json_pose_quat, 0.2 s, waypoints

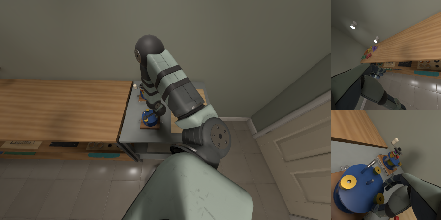R 395 -359 91, 0 0 -100, 77 -64 0, 47, tips 13 8 104, 20 68 105, 6 68 105, -8 34 55. L 512 278 421, 0 0 -100, -100 0 0, 81, tips 13 10 103, 18 -89 104, 3 -89 105, -11 -90 102. Base. Head -54 55. Camera 97 -57 734, 33 -46 -82, -81 -59 0
{"right": {"position": [0.395, -0.359, 0.091], "rotation": [0.000, 0.906, 0.422, 0.000], "gripper": 0.047, "thumb": [0.013, 0.008, 0.104], "index": [0.020, 0.068, 0.105], "middle": [0.006, 0.068, 0.105], "ring": [-0.008, 0.034, 0.055]}, "left": {"position": [0.512, 0.278, 0.421], "rotation": [0.001, 0.707, -0.707, -0.001], "gripper": 0.081, "thumb": [0.013, 0.010, 0.103], "index": [0.018, -0.089, 0.104], "middle": [0.003, -0.089, 0.105], "ring": [-0.011, -0.090, 0.102]}, "base": [0.000, 0.000, 0.000], "head": [-0.945, 0.961]}

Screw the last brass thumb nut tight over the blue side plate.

{"right": {"position": [0.395, -0.358, 0.091], "rotation": [0.000, 0.901, 0.434, 0.000], "gripper": 0.045, "thumb": [0.013, 0.011, 0.104], "index": [0.020, 0.067, 0.105], "middle": [0.006, 0.067, 0.105]}, "left": {"position": [0.511, 0.278, 0.422], "rotation": [0.000, 0.707, -0.707, -0.001]}}
